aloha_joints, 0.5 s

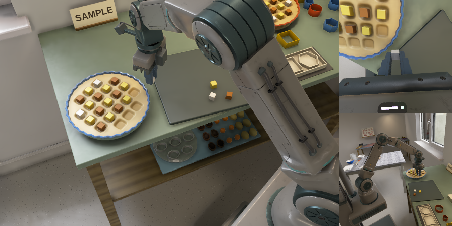R joints -16 37 -29 95 21 54 -40, 594 -42 88, -1 0 -100, 33 -94 0, 16. Torso joints 456. Camera 107 407 829, 40 -43 -81, -73 -68 1
[-0.281, 0.639, -0.506, 1.666, 0.364, 0.937, -0.695, 0.15, 0.456]

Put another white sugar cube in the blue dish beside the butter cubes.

[-0.341, 0.735, -0.513, 1.557, 0.413, 0.960, -0.468, 0.14, 0.456]
